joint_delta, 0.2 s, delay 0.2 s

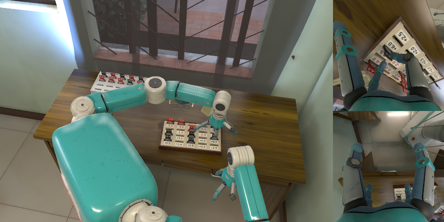R joints 75 71 -42 119 103 -108 -23, 397 -278 181, 0 0 -100, 0 100 0, 126, tips 0 -73 123, 72 0 123, 0 72 123, -72 0 123. L joints 98 14 -75 46 -87 90 -78, 576 15 79, 0 0 -100, -63 -78 0, 17, tips 0 15 123, 94 0 110, 0 -15 124, -96 0 108. Torso joints 302. Base. Camera -80 -592 1197, 35 56 -75, 85 -53 0

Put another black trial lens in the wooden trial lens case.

Ri500500500 L488622512675511518550501t500500500i502500498m500500500r500500500 B500500500
